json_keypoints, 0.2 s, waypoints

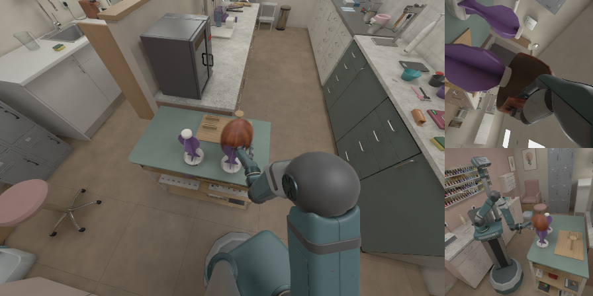R 265 528 304, 78 59 -19, -51 79 34, 1, tips 15 38 124, 21 51 125, 5 56 125. Base. Head 63 57. Camera -28 235 891, 25 48 -84, 89 -46 0
{"arm": {"points": [170.6, 457.5, 326.9, 269.9, 520.3, 300.6, 259.4, 536.5, 307.7], "thumb": [14.5, 37.9, 123.7], "index": [21.2, 51.2, 124.9], "middle": [5.2, 55.7, 125.0]}, "base": [0.0, 0.0, 0.000], "head": [1.098, 1.001]}

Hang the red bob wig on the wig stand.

{"arm": {"points": [170.1, 456.5, 289.5, 269.4, 519.9, 264.5, 259.0, 535.8, 271.8], "thumb": [21.6, 52.6, 118.2], "index": [20.6, 44.3, 122.7], "middle": [5.0, 45.4, 119.7]}, "base": [0.2, 0.0, 0.000]}
